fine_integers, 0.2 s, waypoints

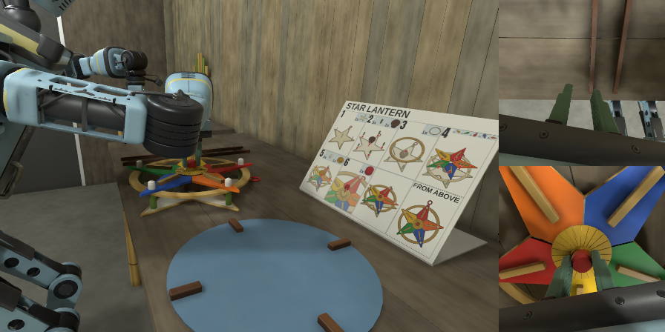R 485 -82 84, 0 0 -100, -100 0 0, 28. L 397 337 158, -1 0 -100, -20 -98 0, 28. Base. Camera 265 -899 338, 43 85 -30, 90 -44 3
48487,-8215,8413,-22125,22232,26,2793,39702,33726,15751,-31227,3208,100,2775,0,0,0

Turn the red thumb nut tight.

48507,-8212,8418,-26416,16919,43,4293,39706,33725,15743,-31227,3208,102,2775,-5,-3,-1
